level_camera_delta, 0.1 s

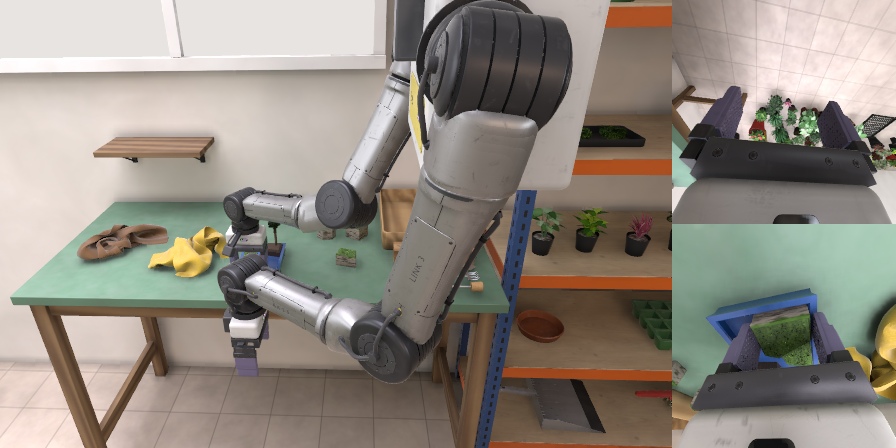R -243 673 1082, 0 100 0, -100 0 7, 66. L -175 656 726, 0 100 0, -7 0 -100, 94. Base. Camera 710, -1 46 89, 100 2 0

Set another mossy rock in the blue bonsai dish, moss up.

R500497500500500500500
